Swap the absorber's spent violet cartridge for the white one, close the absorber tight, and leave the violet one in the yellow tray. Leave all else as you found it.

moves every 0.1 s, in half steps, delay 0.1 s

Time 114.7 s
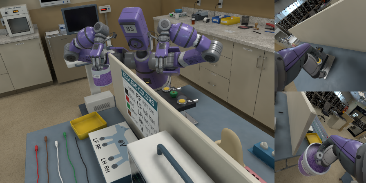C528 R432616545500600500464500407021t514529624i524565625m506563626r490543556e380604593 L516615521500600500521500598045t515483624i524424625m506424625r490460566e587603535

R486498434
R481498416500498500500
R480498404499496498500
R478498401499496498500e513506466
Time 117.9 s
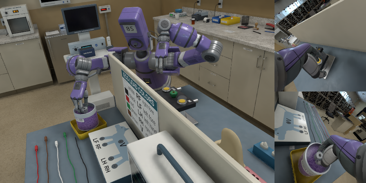C528 R417646482501600501471501404021t515529625i524565625m506563626r490543556e388621568 L516615521500600500521500598045t515483624i524424625m506424625r490460566e587603535

R500510500
R501500502
hold
hold
R500502500t501518494i498490497m500492497
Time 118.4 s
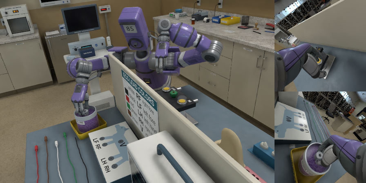C528 R417647482501600501472501404021t515528625i524565625m506563625r490543556e388622568 L516615521500600500521500598045t515483624i524424625m506424625r490460566e587603535

R500504500t500506499i499496499m500497499
Rt500499500i500501500m500501500
Rt500499500
R500502500t500499500i500502500m500502500
R500498500t500498500i500502500m500503500
R500484500t500495500i500506500m500507500r500499502
R501464502500498500500r500499505
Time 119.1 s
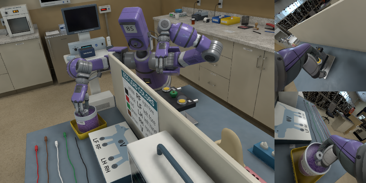C528 R417646482501600501472501404029t515524625i524569625m506568626r490543556e388622568 L516615521500600500521500598045t515483624i524424625m506424625r490460566e587603535

R499444513500496500500i500503500r500497506
R497430527500492500500i500499500r500498507
R493426546500490500500i500499500
R489428561500490500500r500500503
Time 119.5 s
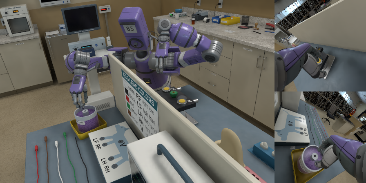C528 R416633488501600501477501403035t515521625i524572625m506572626r490540564e388616571 L516615521500600500521500598045t515483624i524424625m506424625r490460566e587603535

R489432571500490500500e476472546
R490436573500488500500r500500501e477472548
R490440573500488500500
R490444570500490500500
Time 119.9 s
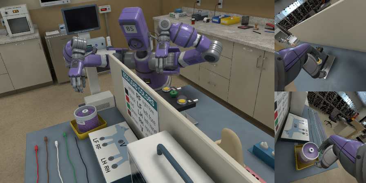C528 R414619503500600500485500401035t515521625i524572625m506572626r490540566e383611581 L516615521500600500521500598045t515483624i524424625m506424625r490460566e587603535

R492456555500492500500
R493468536500494500500
R496486519
R499496506
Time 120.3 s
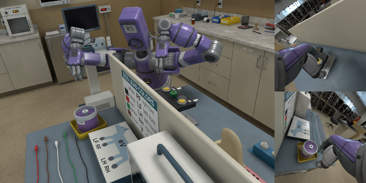C528 R412612512500600499489499401035t515521625i524572625m506572626r490540566e381609586 L516615521500600500521500598045t515483624i524424625m506424625r490460566e587603535

hold
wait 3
R502502499
R501502497
hold
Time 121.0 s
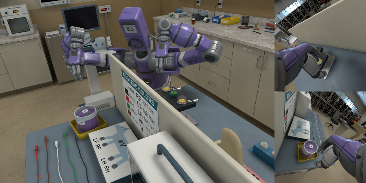C528 R412612512500600500489500401035t515521625i524572625m506572626r490540566e381609585 L516615521500600500521500598045t515483624i524424625m506424625r490460566e587603535

hold
hold
hold
hold
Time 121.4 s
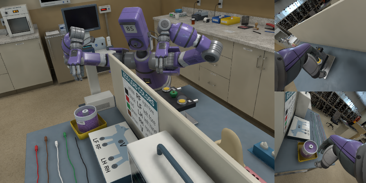C528 R412612512500600500489500401035t515521625i524572625m506572626r490540566e381609585 L516615521500600500521500598045t515483624i524424625m506424625r490460566e587603535

hold
hold
hold
hold
